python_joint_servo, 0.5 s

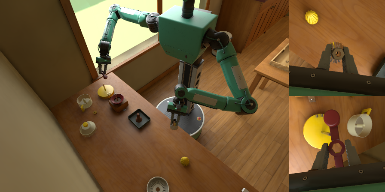R joints 67 91 -84 122 65 -49 138, 500 -466 221, 49 6 -87, 86 -17 48, 34. L joints 43 47 -54 124 -147 98 76, 550 250 206, 48 16 -86, 31 -95 0, 22. Torso joints 783. Base. Camera 1056 524 1126, -47 -46 -76, -63 77 -8
right.servo_j([1.175, 1.593, -1.474, 2.132, 1.132, -0.855, 2.417])
right.gripper.move(0.034)
left.servo_j([0.751, 0.827, -0.946, 2.169, -2.559, 1.714, 1.324])
left.gripper.move(0.022)
torso.move(0.783)
base.move(0.000, 0.000, 0.000)

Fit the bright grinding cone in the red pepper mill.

right.servo_j([1.175, 1.595, -1.474, 2.133, 1.133, -0.855, 2.416])
right.gripper.move(0.020)
left.servo_j([0.903, 0.593, -1.126, 2.117, -2.555, 1.718, 1.244])
left.gripper.move(0.012)
